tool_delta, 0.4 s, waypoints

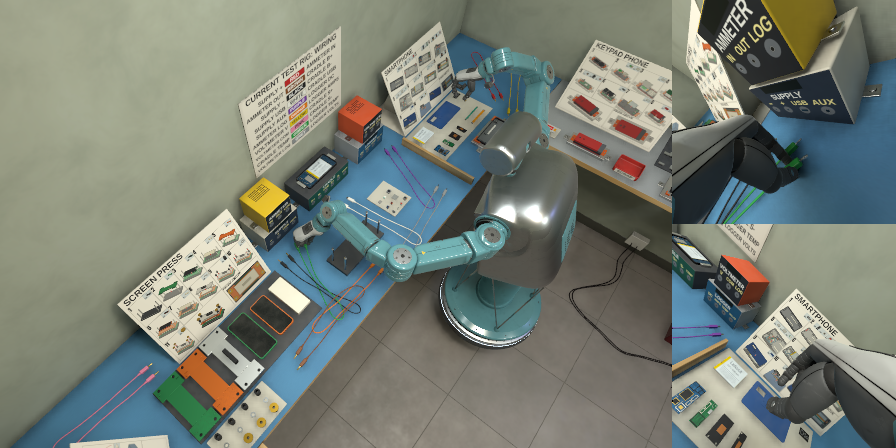R 477 1253 1378, -2 100 -3, -83 0 56, 11, tips 15 28 124, 15 65 125, 6 44 75. L -122 1452 829, 0 100 4, 95 -1 32, 0, tips 15 -37 124, 16 -57 126, 6 -44 67. Base. Camera 1474, -1 85 53, 100 1 0

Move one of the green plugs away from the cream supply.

R500500499500500500501t500499500i500501499m500500499 L454504478501500487500t502484494i503518493m500500496 B500500500
